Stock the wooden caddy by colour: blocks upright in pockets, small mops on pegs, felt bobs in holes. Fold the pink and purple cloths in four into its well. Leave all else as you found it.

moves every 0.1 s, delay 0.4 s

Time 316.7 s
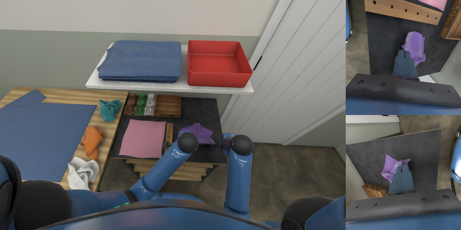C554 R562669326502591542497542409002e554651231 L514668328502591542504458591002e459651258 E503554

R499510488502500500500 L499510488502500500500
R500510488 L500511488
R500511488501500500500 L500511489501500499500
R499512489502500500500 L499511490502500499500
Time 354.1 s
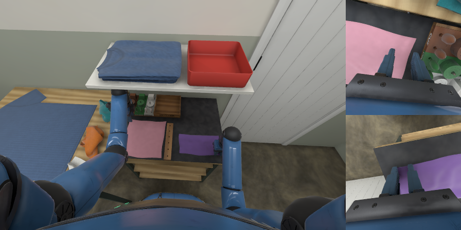C554 R565694323499600500400499504022e555652246 L432682375500600500504500600038e441637297 E503554

R504500514500500502500
R504500515500500502504
R504499515500500502500
R503499514501500502500
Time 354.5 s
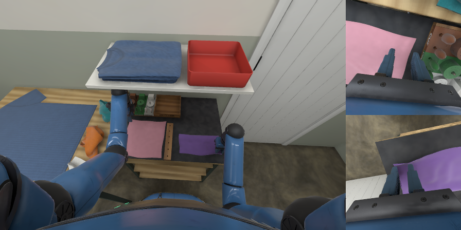C554 R566692327497600500400497504022e556652250 L432682375500600500504500600038e441637297 E503554

R503500512501500502500
R503500510
R502499506
hold
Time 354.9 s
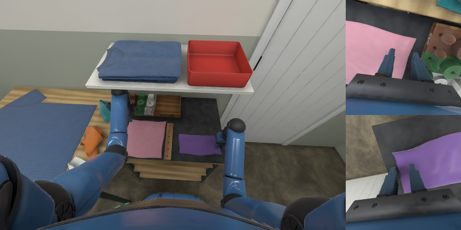C554 R567692333493600500400493504028e557651257 L432682375500600500504500600038e441637297 E503554

hold
R499502499
R499505500
R500506500
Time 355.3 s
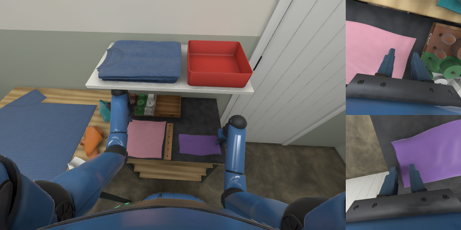C554 R568692338492600501400492504028e558650261 L432682375500600500504500600038e441637297 E503554

R500505500
R500505500
R499505500
R500504499
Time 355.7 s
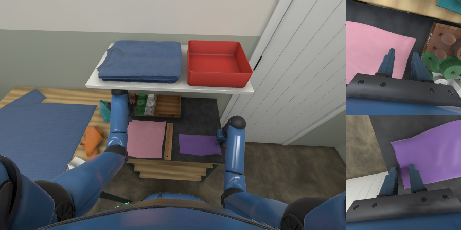C554 R568693338492600501400492504028e558650260 L432682375500600500504500600038e441637297 E503554

R500503499
R500503500
R500502500
R500502500
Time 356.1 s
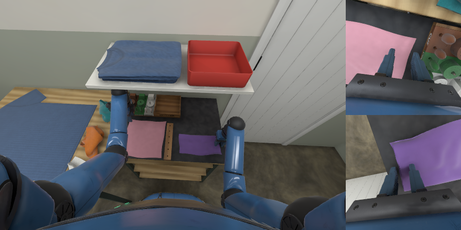C554 R568696338492600501400492504028e558651260 L432682375500600500504500600038e441637297 E503554

hold
hold
R500502500500500500495
hold
R499502500
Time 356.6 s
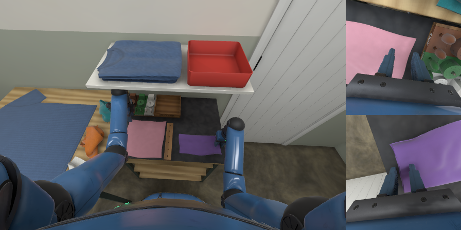C554 R569696337492600501400492506028e557650260 L433681377500600500506500600038e441637299 E503554

hold
R499502500500500500495
R498501500
R497501500500500501494
hold
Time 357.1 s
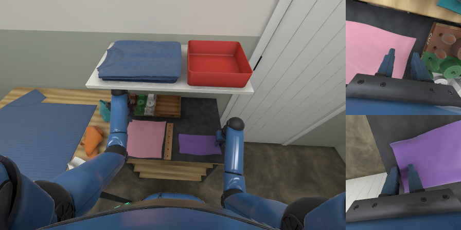C554 R569696337492600501400492506024e557650260 L433681377500600500506500600038e441637299 E503554

R498502500
R498502500500500500500
R498501500
hold
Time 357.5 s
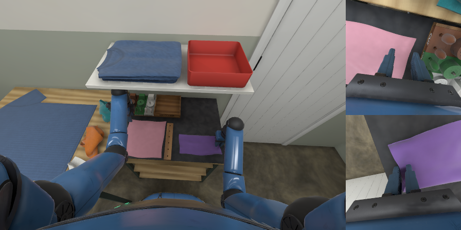C554 R567696338492600500400492504015e558651260 L432682375500600500504500600038e441637297 E503554

hold
hold
R498502500500500500495
R498502500500500500493
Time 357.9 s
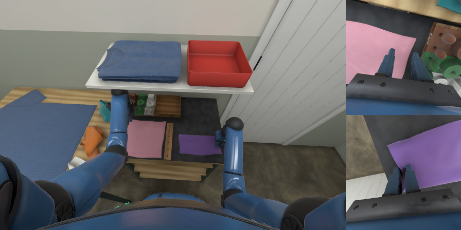C554 R567696337492600501400492506014e557650260 L433681377500600500506500600038e441637299 E503554

R497502500500500500493
hold
R497502500
hold
hold
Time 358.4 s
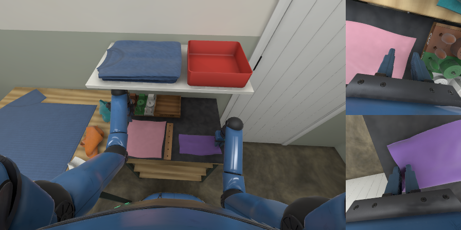C554 R567696337493600501400493506014e557650260 L433681377500600500506500600038e441637299 E503554

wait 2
R498502500
R498501500
R498500500
R498500499
R498500499
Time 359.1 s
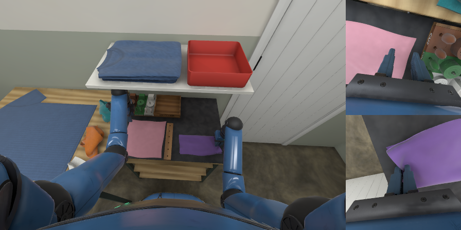C554 R567695337493600501400493506009e557650260 L433681377500600500506500600038e441637299 E503554

R499500499
R499499500
R500499500
R500498500500500500495
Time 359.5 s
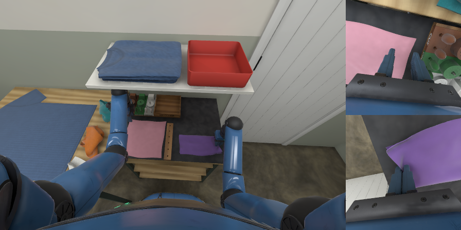C554 R566695338493600501400493504006e558651260 L432682375500600500504500600038e441637297 E503554

R500498500
R500498500
R500497500
R500497500
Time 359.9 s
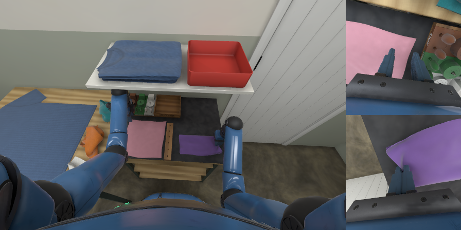C554 R566695338492600500400492504005e558651260 L432682375500600500504500600038e441637297 E503554

R500498500
hold
hold
R499497500
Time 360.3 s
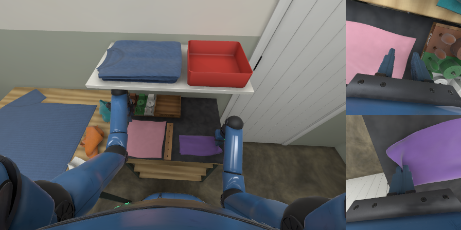C554 R566694338492600500400492504003e558651260 L432682375500600500504500600038e441637297 E503554

R497494500
R495492500501500499500
R494490499502500499500
R492488499502500499500
R490487500502500498500
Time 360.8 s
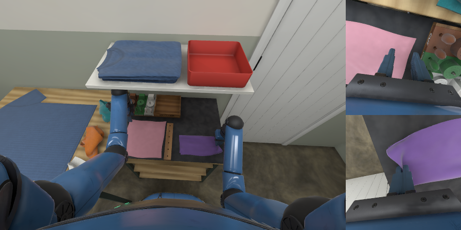C554 R566693338492600500400492504003e558651260 L432682375500600500504500600038e441637297 E503554

R490488501503500498500
R489488501503500499500
R489488501503500499500
R489488500503500498500
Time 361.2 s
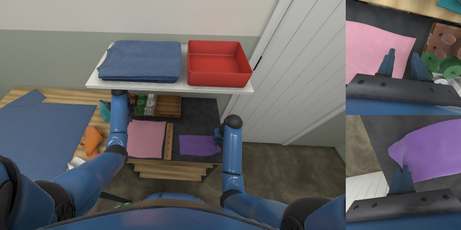C554 R563689338494600503400494504003e557651259 L432682375500600500504500600038e441637297 E503554

R489489500503500498500
R488489500503500499500
R488489501503500499500
R488489501503500498500
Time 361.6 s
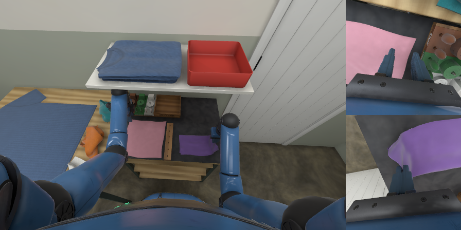C554 R558683338497600507400496504003e556651258 L432682375500600500504500600038e441637297 E503554

R488490500503500498500
R487491500503500498500
R487491501503500498500
R487491501503500497500
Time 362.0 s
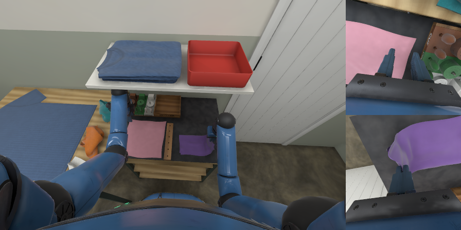C554 R553678338499599512400499504003e555651257 L432682375500600500504500600038e441637297 E503554

R486492501502500497500
R486494500502500497500
R486496501502500496500
R485498501501499496500
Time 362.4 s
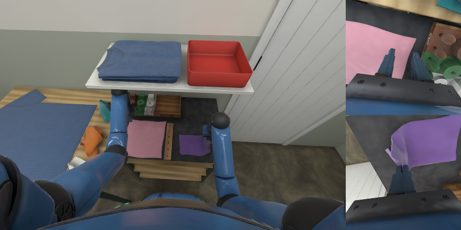C554 R548674338502599517400502504003e554651257 L432682375500600500504500600038e441637297 E503554

R485500501501499496500
R485502500501500495500
R486504500500500495500
R486506501499500495500
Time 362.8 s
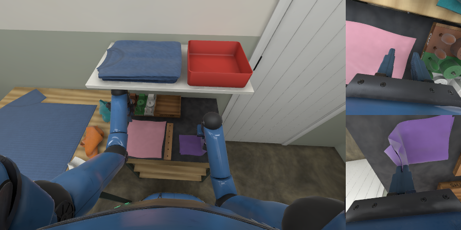C554 R542672339508598520400507504003e552651257 L432682375500600500504500600038e441637297 E503554

R487507501499500495500
R488507500499500495500
R488508500498501495500
R488509500498501495500
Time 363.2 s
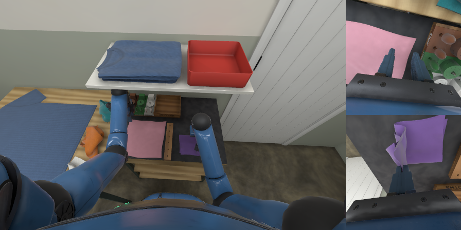C554 R535673339515597521401514504003e550651258 L432682375500600500504500600038e441637297 E503554

R488509501498500496500
R488510501497500496500
R488510500497501495500
R489510500497501495500
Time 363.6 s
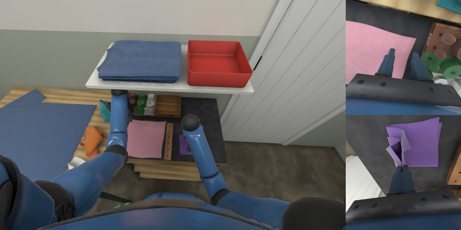C554 R529676339523596519403522504003e547650261 L432682375500600500504500600038e441637297 E503554

R489510500497501495500
R489509501498501495500
R489509501498501495500
R489510501497500495500
